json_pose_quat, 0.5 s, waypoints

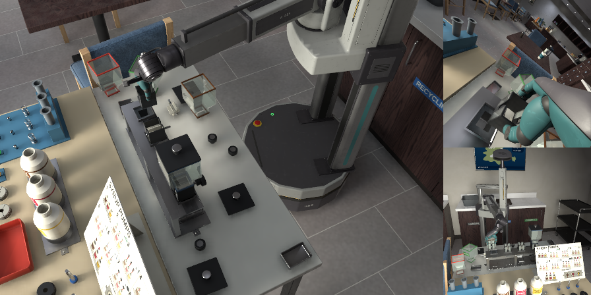R 732 196 227, -1 2 -100, 26 -97 -2, 53, tips 16 13 122, 23 81 123, 6 81 123, -8 29 64, -17 31 56. Base. Camera 617 1307 1322, -9 -59 -80, -99 16 -1
{"arm": {"position": [0.732, 0.196, 0.227], "rotation": [0.010, -0.991, -0.131, 0.003], "gripper": 0.053, "thumb": [0.016, 0.013, 0.122], "index": [0.023, 0.081, 0.123], "middle": [0.006, 0.081, 0.123], "ring": [-0.008, 0.029, 0.064], "little": [-0.017, 0.031, 0.056]}, "base": [0.000, 0.000, 0.000]}

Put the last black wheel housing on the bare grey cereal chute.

{"arm": {"position": [0.753, 0.222, 0.215], "rotation": [0.013, -0.991, -0.136, 0.001], "gripper": 0.037, "thumb": [0.017, 0.043, 0.115], "index": [0.022, 0.067, 0.122], "middle": [0.006, 0.065, 0.119], "ring": [-0.009, 0.030, 0.063], "little": [-0.016, 0.031, 0.057]}}
